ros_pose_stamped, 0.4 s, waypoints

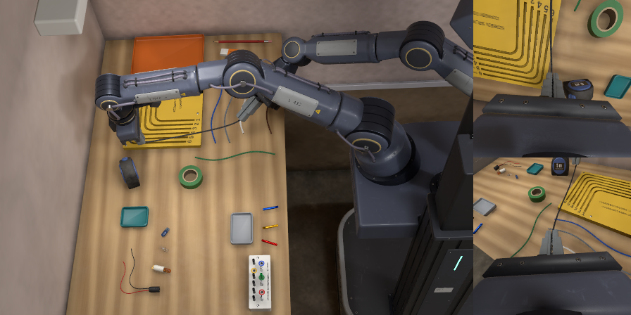R 168 520 915, -45 67 -59, 83 55 -1, 2. L 101 789 922, 5 -12 -99, -99 -11 -4, 1. Camera -838 413 2368, 52 7 -85, 1 -100 -8
right_pose: {position: {x: 0.1677, y: 0.5199, z: 0.9154}, orientation: {x: -0.424, y: -0.785, z: -0.211, w: 0.400}}
right_gripper: {position: 0.0018}
left_pose: {position: {x: 0.1008, y: 0.7887, z: 0.9222}, orientation: {x: 0.743, y: -0.666, z: 0.057, w: 0.027}}
left_gripper: {position: 0.0012}

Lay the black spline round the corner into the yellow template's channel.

right_pose: {position: {x: 0.1679, y: 0.5249, z: 0.9056}, orientation: {x: -0.447, y: -0.777, z: -0.221, w: 0.384}}
right_gripper: {position: 0.0003}
left_pose: {position: {x: 0.1256, y: 0.7985, z: 0.9010}, orientation: {x: 0.707, y: -0.706, z: 0.024, w: 0.027}}
left_gripper: {position: 0.0000}
